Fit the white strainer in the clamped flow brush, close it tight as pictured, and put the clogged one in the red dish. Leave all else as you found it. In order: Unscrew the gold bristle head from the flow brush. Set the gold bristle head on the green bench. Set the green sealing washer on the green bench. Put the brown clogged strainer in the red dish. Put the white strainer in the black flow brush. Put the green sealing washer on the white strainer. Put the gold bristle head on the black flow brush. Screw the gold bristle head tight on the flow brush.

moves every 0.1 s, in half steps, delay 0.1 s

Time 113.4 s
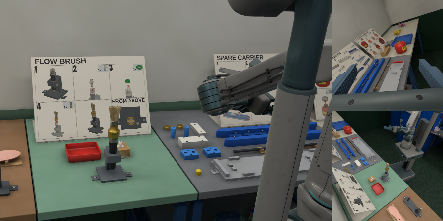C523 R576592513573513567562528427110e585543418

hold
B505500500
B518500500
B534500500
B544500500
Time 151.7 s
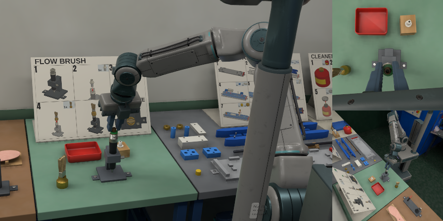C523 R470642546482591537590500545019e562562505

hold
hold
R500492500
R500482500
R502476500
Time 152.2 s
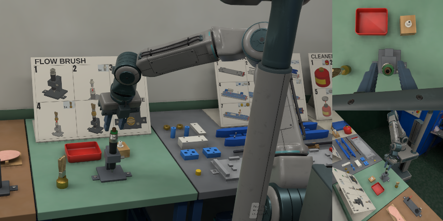C523 R470641546482591537590500544034e562562505

R502474500
R500480500
hold
hold
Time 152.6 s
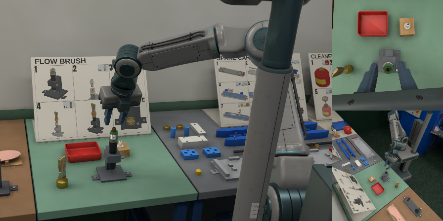C523 R470636546482591537590500544034e563561504

hold
R500512502
R502524502
R500528500
R500522498
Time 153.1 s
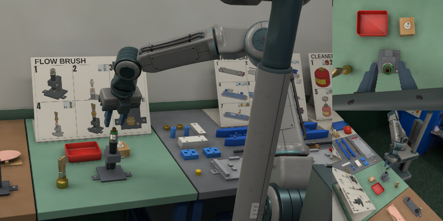C523 R470639546482591537590500545034e562561504

R500512500
R502504500500498500500
hold
hold
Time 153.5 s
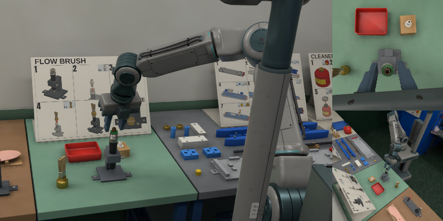C523 R470642546482591537589500545034e562562505

hold
R500500500500500500482
hold
hold
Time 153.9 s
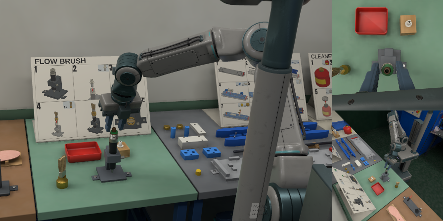C523 R470642546481591537589500545017e562562505

hold
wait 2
R500500500500500500518
hold
hold
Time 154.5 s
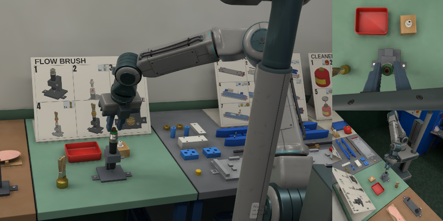C523 R470642546482591537589500545034e562562505

hold
R500494500
R500482500
R500474500
R500474500
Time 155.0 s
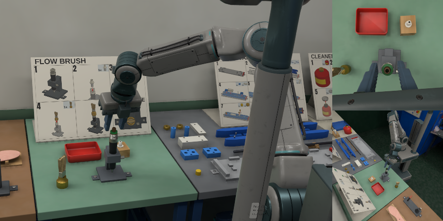C523 R470640546482591537589500545034e562562505

R500482502
R500490502
hold
hold
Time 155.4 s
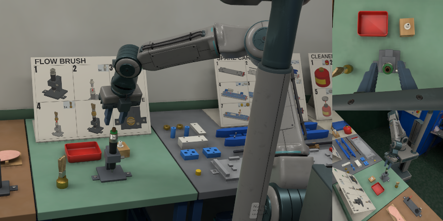C523 R470636546482591537589500545034e563561504

hold
R500514500
R500528498
R498530498
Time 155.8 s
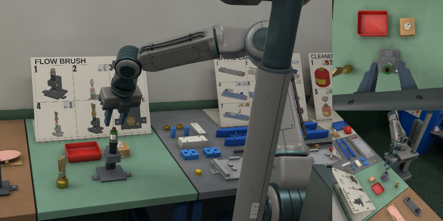C523 R470638546482591537589500545034e563561504

R500524498
R500514500
hold
R500500500
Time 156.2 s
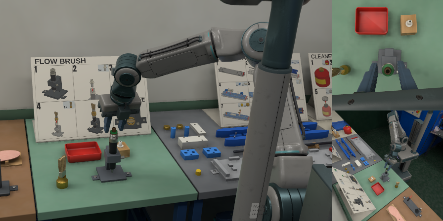C523 R470642546482591537589500545034e561562505

R502500500500500500482
hold
hold
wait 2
R500498500500500500494
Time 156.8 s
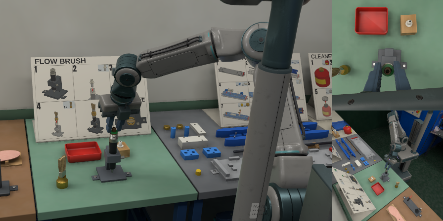C523 R470642546482591537589500545021e562562505

hold
hold
hold
R500482500
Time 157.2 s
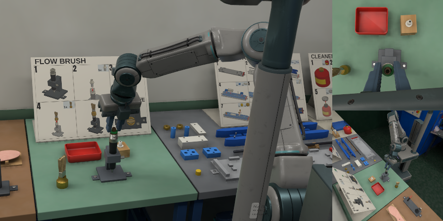C523 R470642546482591537589500545020e562562505

R502466498
R510464486
R517476472
R530504454e525478471
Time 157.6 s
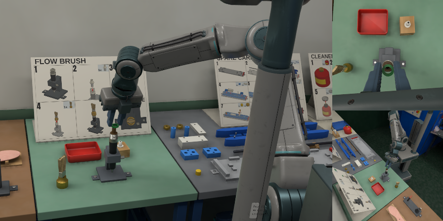C523 R472636543481591537589500545020e564559501

R538536440500498500500
R537566445
R530586454498496500500
R522600465498496498500
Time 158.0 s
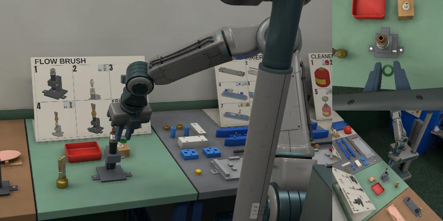C523 R478646533481591537589500546020e567555496

R516604475500496498500
R509602482
R506596489500498500500
R505578495e467530532
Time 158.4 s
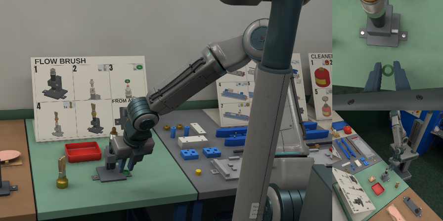C523 R481668528481591536587499549020e561559500

R502556498e476524527
R502528498e486514515
R500508498
hold
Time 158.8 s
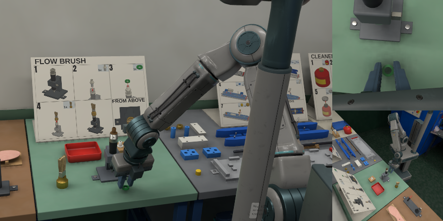C523 R482678527480591536587500549020e556564505

hold
R500500502
R500502502
R500504502
R500506500
R500506500
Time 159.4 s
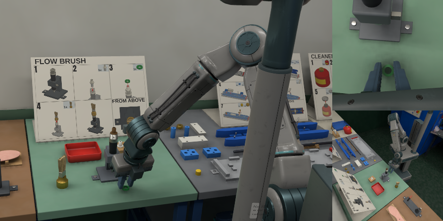C523 R482679528480591536587500549020e555564506

R502504500
R502504500
R500506500
R500506500
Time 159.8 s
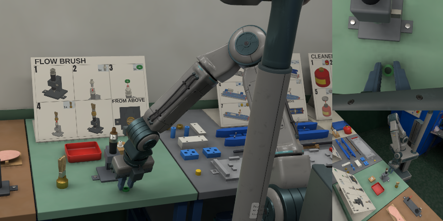C523 R482680528480591536587500549020e555565506

R500500500
hold
hold
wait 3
R500500500500500500514
